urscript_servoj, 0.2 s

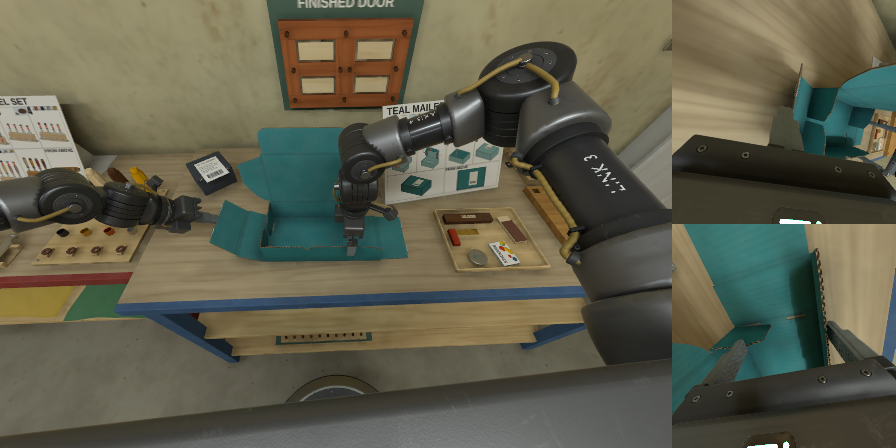R joints 99 9 -118 100 -63 -5 97, 524 -85 71, 17 0 -99, -98 12 -17, 110. L joints 90 57 -112 103 -29 -2 -44, 587 288 92, 42 -47 -77, -6 -87 49, 0. Torso joints 749. Base. Camera 123 -6 618, 62 -6 -78, -9 -100 0
servoj([1.7257, 0.1525, -2.0585, 1.7431, -1.0926, -0.0938, 1.6883]) # right
rq_move(0) # right
servoj([1.5621, 0.9897, -1.9470, 1.7945, -0.5147, -0.0321, -0.7723]) # left
rq_move(255) # left
set_torso([0.749])
set_base([0.000, 0.000, 0.0000])

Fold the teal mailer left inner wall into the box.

servoj([1.7148, 0.1550, -2.0606, 1.7201, -1.0871, -0.0630, 1.6645]) # right
servoj([1.6070, 0.9320, -1.9250, 1.8534, -0.5901, -0.1099, -0.6823]) # left
rq_move(254) # left
set_base([0.000, 0.000, 0.0002])
